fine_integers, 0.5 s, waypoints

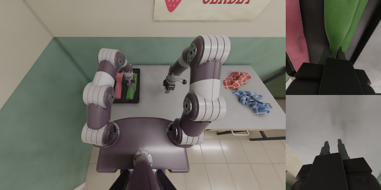R 396 -191 914, 0 0 -100, 100 0 0, 30. L 499 113 822, 1 0 -100, -1 -100 0, 26. Base. Head 0 62. Camera 7 0 1565, 47 0 -88, 0 -100 0
39582,-19055,91356,22159,22266,94,2952,49869,11277,82242,-31400,217,-92,2564,0,0,0,9,10834

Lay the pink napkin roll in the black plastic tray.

39573,-19051,91359,22156,22264,97,2952,49853,12823,87360,-28703,220,-35,2105,3,22,0,12,10832
